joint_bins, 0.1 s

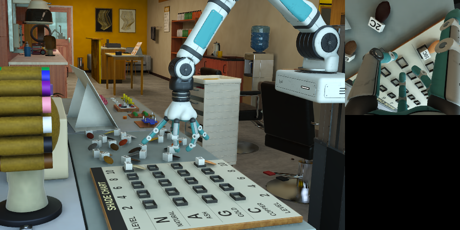R joints -9 43 106 0 32 -90, 568 80 82, 0 0 -100, -16 99 0, 47, tips 0 -32 146, 111 -36 130, 19 25 147, -18 25 147, -111 -36 131. Torso joints 835. Base. Camera 856 1404 433, -19 -96 -18, -98 19 2

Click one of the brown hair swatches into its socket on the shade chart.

128 128 128 128 128 128 76 128 128 128 128 128 128 128 128 128 128 128 128 128 128 128 128 130 127 128
